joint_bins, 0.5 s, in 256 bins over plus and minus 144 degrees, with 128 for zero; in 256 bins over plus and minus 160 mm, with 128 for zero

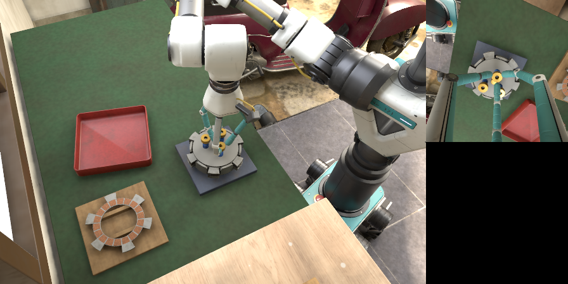R joints -17 117 55 117 -63 94 -106, 459 -250 112, 0 0 -100, 89 -45 0, 24, tips 0 -18 198, 16 9 199, -16 10 199. Torso joints 130. Camera 814 87 787, -41 -42 -81, -73 68 2

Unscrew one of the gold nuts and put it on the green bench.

134 130 121 128 130 125 184 46 128 128 128 129 128 128 127 128 128 128
